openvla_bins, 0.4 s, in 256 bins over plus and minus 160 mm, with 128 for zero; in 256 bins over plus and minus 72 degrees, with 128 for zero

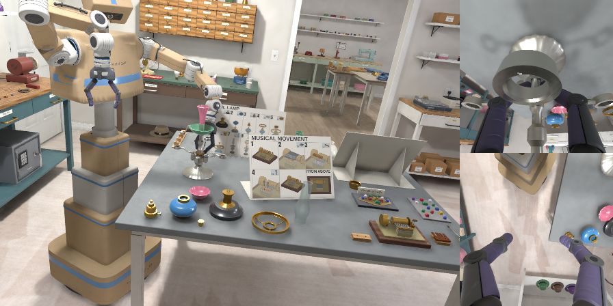R -499 -194 1394, -10 93 37, 99 9 6, 77, tips 0 -47 146, 0 47 147. L -138 -12 1793, -24 97 -3, 95 22 -23, 12, tips 0 14 146, 0 -15 146. Base. Camera 766, 10 -93 -36

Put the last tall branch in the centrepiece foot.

128 128 128 128 128 128 157 128 128 128 128 128 128 134 106 131 128 127 129 93 128 141 128 128 116 128 128 128 128
